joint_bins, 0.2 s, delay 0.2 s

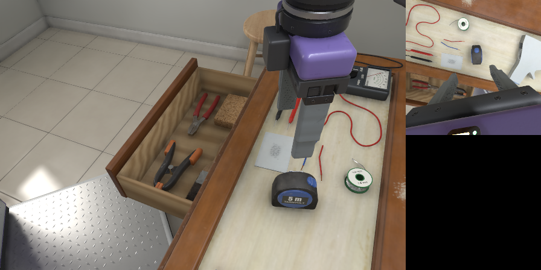R joints 5 93 84 104 85 95 88, 609 -398 929, -1 0 -100, -30 -95 0, 75. Torso joints 310. Camera 429 -629 1231, 15 65 -74, 94 -34 -10

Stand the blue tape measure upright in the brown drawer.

131 122 136 122 135 122 138 175 128
